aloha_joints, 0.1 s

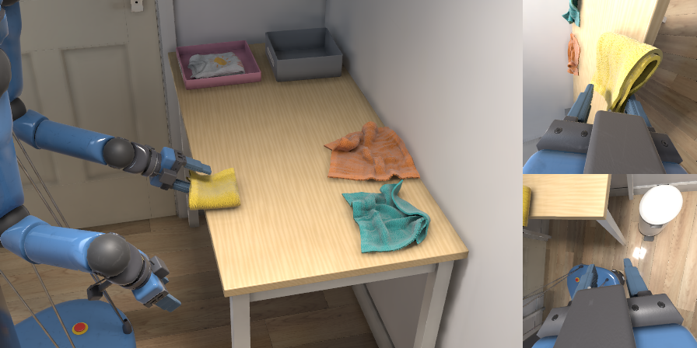R joints 47 -14 125 33 -106 -51, 348 -334 80, 41 32 -85, 30 -93 -21, 50. L joints -32 -18 107 -45 -42 -36, 473 90 35, 87 0 -50, -50 0 -87, 58. Torso joints 667. Base. Camera 340 -1313 1093, 16 79 -60, 98 -21 0
[-0.565, -0.323, 1.859, -0.777, -0.728, -0.629, 0.61, 0.820, -0.237, 2.180, 0.567, -1.847, -0.892, 0.53, 0.667, 0.000, 0.000, 0.000]

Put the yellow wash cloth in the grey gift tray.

[-0.565, -0.322, 1.857, -0.778, -0.727, -0.628, 0.58, 0.820, -0.237, 2.180, 0.567, -1.847, -0.892, 0.53, 0.667, 0.000, 0.000, 0.000]
